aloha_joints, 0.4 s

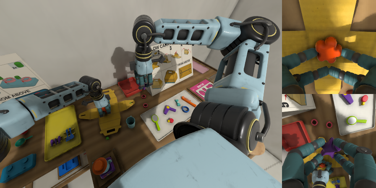R joints 142 68 -125 125 -68 92 72, 371 -262 202, 0 0 -100, -94 34 0, 15, tips 19 -15 129, 19 16 130, -19 18 130, -19 -20 131. L joints 94 -5 -114 64 -72 67 43, 485 -77 5, -3 -7 -100, 94 -35 0, 38, tips 19 27 112, 19 -27 112, -19 -6 108, -19 6 108. Torso joints 629. Base. Head -38 50. Camera 114 -50 525, 50 -39 -77, -62 -79 0
[1.633, -0.079, -1.989, 1.113, -1.263, 1.174, 0.759, 0.34, 0.019, 0.027, 0.112, 0.019, -0.027, 0.112, -0.019, -0.006, 0.108, -0.019, 0.006, 0.108, 2.477, 1.189, -2.186, 2.189, -1.186, 1.599, 1.254, 0.14, 0.019, -0.015, 0.129, 0.019, 0.016, 0.130, -0.019, 0.018, 0.130, -0.019, -0.020, 0.131, 0.629, 0.000, 0.000, 0.000, -0.665, 0.874]

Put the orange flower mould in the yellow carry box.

[1.622, -0.080, -1.996, 1.109, -1.269, 1.162, 0.758, 0.44, 0.019, 0.033, 0.118, 0.019, -0.035, 0.118, -0.019, -0.012, 0.108, -0.019, 0.012, 0.108, 2.476, 1.187, -2.186, 2.186, -1.186, 1.598, 1.253, 0.00, 0.019, -0.010, 0.127, 0.019, 0.006, 0.126, -0.019, 0.005, 0.126, -0.019, -0.005, 0.126, 0.629, 0.000, 0.000, 0.000, -0.664, 0.874]
